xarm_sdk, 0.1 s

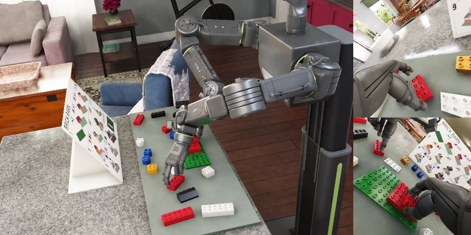R 427 -38 57, 0 0 -100, 100 1 0, 26, tips 12 21 104, 19 59 105, 6 59 105, -9 36 47, -18 35 43. L 541 156 54, 0 0 -100, -71 -70 0, 77, tips 13 6 104, 20 -84 105, 6 -84 105, -8 -34 56, -18 -33 50. Base. Camera 671 1156 853, -13 -86 -50, -97 21 -9
right.set_servo_cartesian([426.6, -38.0, 57.5, 180.0, 0.0, 90.7])
right.set_gripper_position(272)
right.move_thumb(12.3, 20.8, 104.1)
right.move_index(19.1, 59.3, 105.1)
right.move_middle(5.9, 59.2, 104.7)
right.move_ring(-8.8, 35.8, 46.6)
right.move_little(-18.2, 34.9, 42.6)
left.set_servo_cartesian([541.0, 156.2, 54.1, -179.9, 0.0, -45.2])
left.set_gripper_position(814)
left.move_thumb(13.1, 5.7, 104.0)
left.move_index(20.0, -84.3, 105.0)
left.move_middle(5.7, -84.0, 105.4)
left.move_ring(-8.0, -34.1, 55.8)
left.move_little(-17.5, -33.1, 50.2)
base.move(0.0, 0.0, 0.0)

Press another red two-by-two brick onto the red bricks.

right.set_servo_cartesian([426.1, -37.7, 57.7, 180.2, 0.1, 90.9])
right.set_gripper_position(278)
right.move_thumb(12.3, 19.7, 104.1)
right.move_index(19.0, 60.2, 105.0)
right.move_middle(6.1, 60.2, 104.7)
right.move_ring(-9.0, 36.0, 46.3)
right.move_little(-17.9, 34.9, 42.6)
left.set_servo_cartesian([542.0, 156.5, 34.6, -179.8, 0.0, -45.3])
left.set_gripper_position(709)
left.move_thumb(13.1, -1.8, 104.0)
left.move_index(20.0, -77.8, 105.0)
left.move_middle(5.7, -79.0, 105.4)
left.move_ring(-8.0, -34.1, 55.9)
left.move_little(-17.4, -33.2, 50.3)
